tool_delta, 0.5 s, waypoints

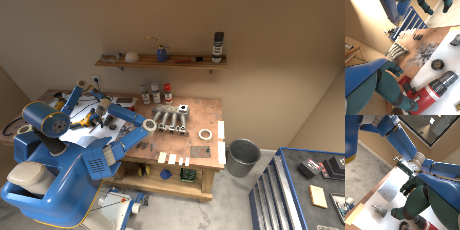R -610 879 817, -5 100 -7, -98 -4 21, 50, tips 15 15 124, 21 79 125, 4 79 125. L -642 877 1090, 9 98 17, -96 3 29, 86, tips 15 3 124, 21 -97 125, 4 -97 125. Base. Camera 1064, -5 70 71, 100 7 0

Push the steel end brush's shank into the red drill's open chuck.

R504507507504500496499t500500500i500499500m500500500 L497497503496497504499t500500500m500500500 B500500500
